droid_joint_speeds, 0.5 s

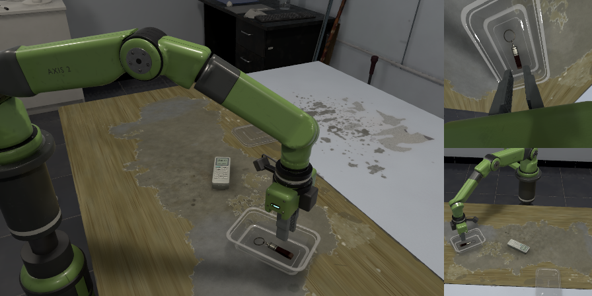R joints -8 72 48 -19 70 7, 566 81 57, 1 0 -100, 31 95 0, 21. Camera 617 -447 584, -28 80 -53, 94 33 0

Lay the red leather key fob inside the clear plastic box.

[0.00, -0.24, 0.02, -0.09, 0.26, -0.08, 0.35]
